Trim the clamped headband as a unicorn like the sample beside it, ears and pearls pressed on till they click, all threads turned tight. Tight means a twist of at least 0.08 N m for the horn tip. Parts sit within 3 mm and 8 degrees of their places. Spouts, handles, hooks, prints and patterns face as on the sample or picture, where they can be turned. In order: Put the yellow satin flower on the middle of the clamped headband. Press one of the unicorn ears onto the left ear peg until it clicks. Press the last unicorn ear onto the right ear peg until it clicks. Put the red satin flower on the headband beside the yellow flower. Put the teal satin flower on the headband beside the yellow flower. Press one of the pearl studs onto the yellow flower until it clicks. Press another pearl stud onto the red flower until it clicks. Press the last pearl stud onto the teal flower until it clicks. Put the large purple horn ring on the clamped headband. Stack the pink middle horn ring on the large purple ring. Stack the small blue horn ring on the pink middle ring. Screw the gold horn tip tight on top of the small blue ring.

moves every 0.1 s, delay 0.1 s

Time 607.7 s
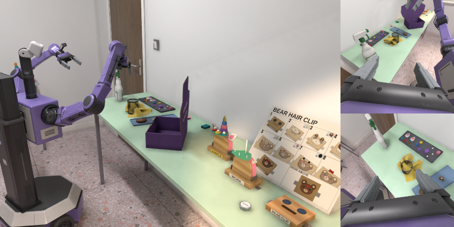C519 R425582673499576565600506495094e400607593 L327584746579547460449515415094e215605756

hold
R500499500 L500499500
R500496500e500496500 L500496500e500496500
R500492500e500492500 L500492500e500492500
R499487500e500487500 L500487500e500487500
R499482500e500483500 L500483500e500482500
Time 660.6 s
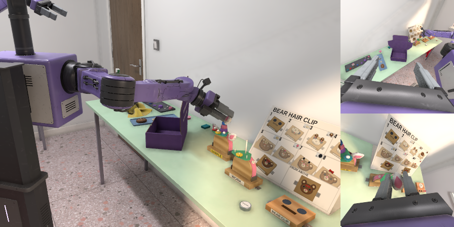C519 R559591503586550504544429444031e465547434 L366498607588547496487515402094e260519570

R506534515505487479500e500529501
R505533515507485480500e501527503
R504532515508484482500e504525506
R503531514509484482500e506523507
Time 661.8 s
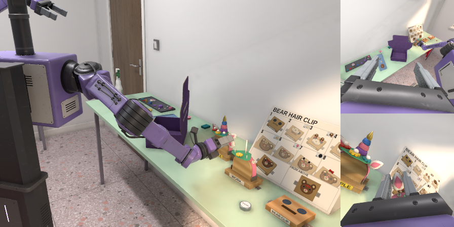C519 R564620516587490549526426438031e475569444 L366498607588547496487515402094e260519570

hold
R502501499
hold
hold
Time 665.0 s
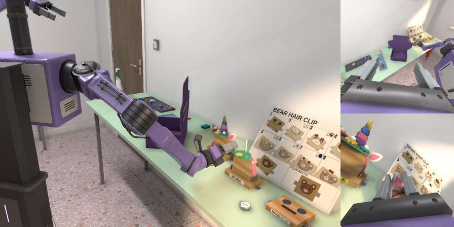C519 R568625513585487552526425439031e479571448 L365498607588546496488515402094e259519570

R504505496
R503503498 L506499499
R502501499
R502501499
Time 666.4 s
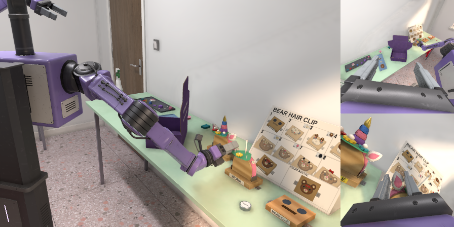C519 R569626513586489550526425439038e478571448 L366498607588547496487515402094e260519570

hold
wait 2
R492501495e493501493
R484501491500501501500
R477495490500502504500
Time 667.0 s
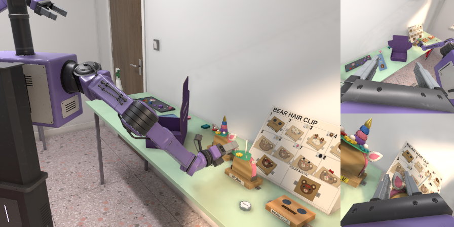C519 R568626513586489550526425439038e478571447 L366498607588547496487515402094e260519570

R476484495501504508500
R482469505501507513500
R489457515502509517500
R495449523502510520500
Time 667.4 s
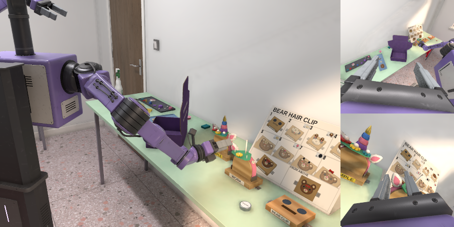C519 R561620511589497545530428437038e472566440 L366498606588547496487515402094e260519570

R496446526502510521500
R496446527502510522500
R495447526502510522500
R494447527502511522500
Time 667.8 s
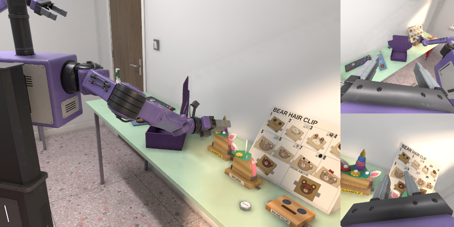C519 R560603519592518535538438431038e471553437 L366498607588547496487515402094e260519570

R494448526502511522500
R493448527502511522500
R493447527502511523500
R493446527502511523500
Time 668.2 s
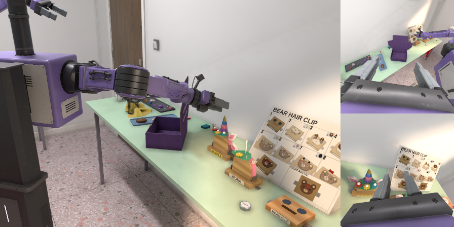C519 R558585527589539524543449425038e474540441 L366498607588547496487515402094e260519570

R492447526502511522500
R492449525502510521500e524490529
R492452524502510520500e524490531
R493461520502507516500e520492528
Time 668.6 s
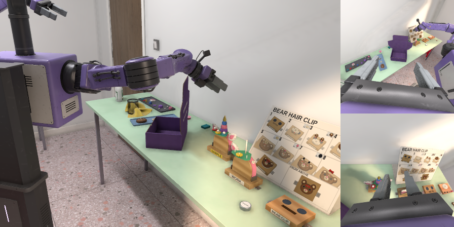C519 R556568535579560514544461419038e481536448 L366498607588547496487515402094e260519570

R495472515502505512500e515497521
R497485508501503507500
hold
R500498500
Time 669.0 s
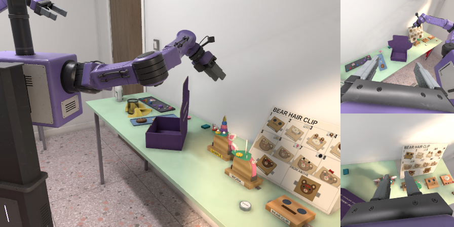C519 R554559540571570511544469416038e486534456 L366498607588547496487515402094e260519570

hold
hold
hold
B502500502
B509500509
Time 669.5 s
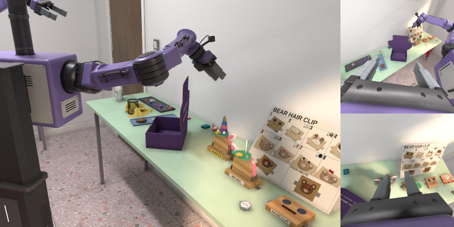C519 R554559540570570511544469416038e487534457 L366498607588547496487515402094e260519570

B519500519
B530501527
R499501507 B539501531
L499502506 B548501539
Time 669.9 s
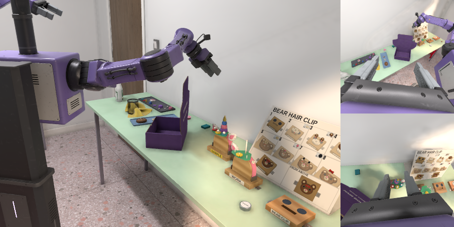C519 R552559559569570516550469419038e490534472 L360498611588547502494515401094e256519569

B555501548
B562502558
R498499502 B566502566
L497501502 B570503572
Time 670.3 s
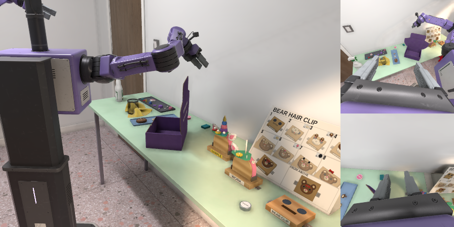C519 R541559616565570528563469429038e496534512 L343498634587547517512515402094e249519573

R497499503 B572503575
B574503579
B573503578
B571504579
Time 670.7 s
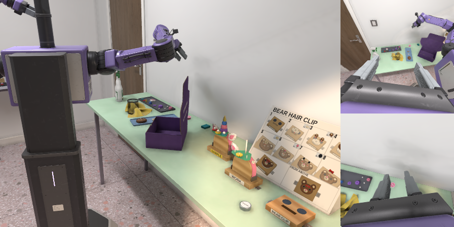C519 R514559681558570541577469444038e493534569 L317498657581547535532515406094e238519577

B567504576
B562503569
B555502560
B548502554
